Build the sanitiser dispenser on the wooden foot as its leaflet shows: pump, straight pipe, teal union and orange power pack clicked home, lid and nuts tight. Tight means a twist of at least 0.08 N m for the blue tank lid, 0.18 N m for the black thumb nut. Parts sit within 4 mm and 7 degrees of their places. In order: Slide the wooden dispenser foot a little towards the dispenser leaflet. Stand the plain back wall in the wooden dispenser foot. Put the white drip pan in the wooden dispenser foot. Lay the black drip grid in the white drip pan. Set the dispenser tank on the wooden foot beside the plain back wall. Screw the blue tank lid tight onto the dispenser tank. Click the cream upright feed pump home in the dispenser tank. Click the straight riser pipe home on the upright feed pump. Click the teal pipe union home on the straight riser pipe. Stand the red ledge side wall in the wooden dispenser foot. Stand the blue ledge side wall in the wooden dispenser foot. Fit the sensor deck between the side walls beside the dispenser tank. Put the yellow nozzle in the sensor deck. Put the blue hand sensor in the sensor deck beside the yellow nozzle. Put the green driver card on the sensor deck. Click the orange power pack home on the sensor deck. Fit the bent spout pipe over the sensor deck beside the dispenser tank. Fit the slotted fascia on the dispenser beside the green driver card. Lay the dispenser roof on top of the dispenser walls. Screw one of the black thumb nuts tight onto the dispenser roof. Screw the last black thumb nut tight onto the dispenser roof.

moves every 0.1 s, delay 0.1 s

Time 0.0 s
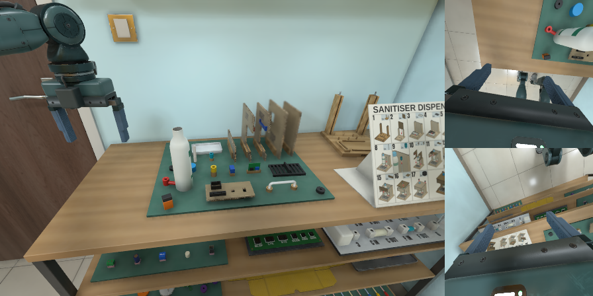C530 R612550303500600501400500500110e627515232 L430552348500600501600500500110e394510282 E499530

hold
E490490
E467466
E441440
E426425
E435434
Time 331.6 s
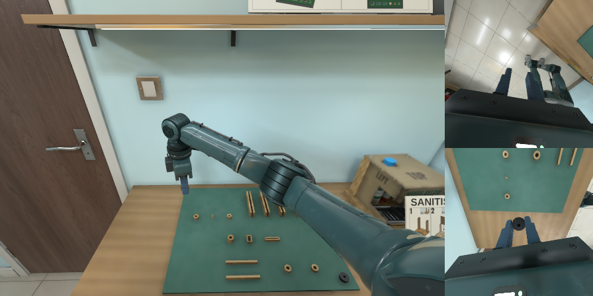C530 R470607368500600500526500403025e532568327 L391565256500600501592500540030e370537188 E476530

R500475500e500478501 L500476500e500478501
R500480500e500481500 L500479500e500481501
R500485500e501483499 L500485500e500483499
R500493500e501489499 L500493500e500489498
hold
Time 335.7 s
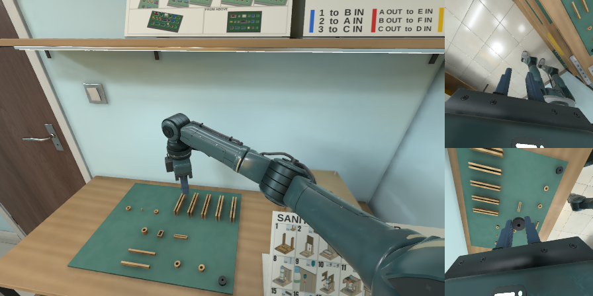C530 R470608368500600500526500403025e532567327 L391565256499600501592500540030e370535188 E476530

B481466509
B482467508
B483468508
B483469508
B484472507
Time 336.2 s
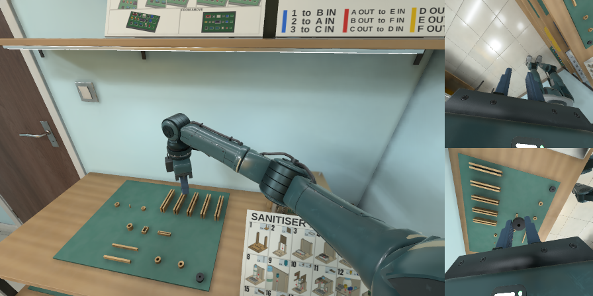C530 R470608368500600500526500403025e532567327 L391565256499600501592500540030e370535188 E476530

B485474506
B487476506
B488478506
B489480505
B490483504
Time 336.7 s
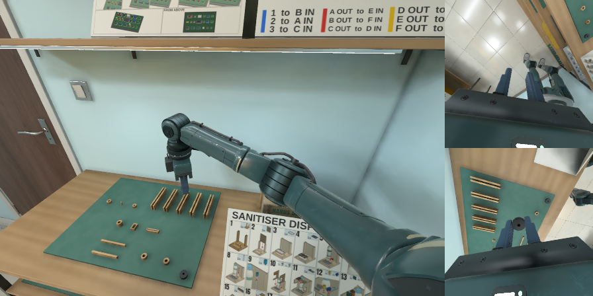C530 R470608368500600500526500403025e532567327 L391565256499600501592500540030e370535188 E476530

B492485504
B493487504
B494489503
B496492502
B497495501
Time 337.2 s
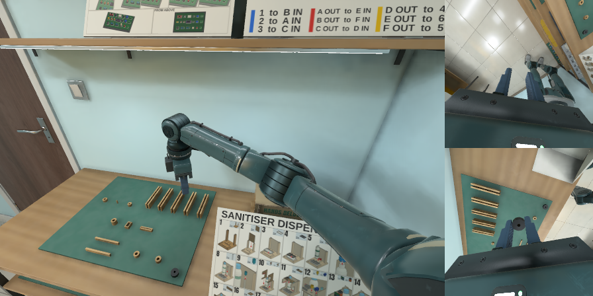C530 R470608368500600500526500403025e531567327 L391565256499600501592500540030e370535188 E476530

hold
hold
hold
hold
hold
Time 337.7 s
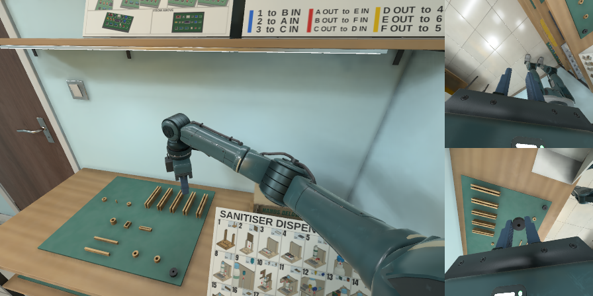C530 R470608368500600500526500403025e532567327 L391565256500600501592500540030e370535188 E476530

hold
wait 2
R510498505500498500500
R521496511500495500500
R533497518500492500500
R540498522500490500500
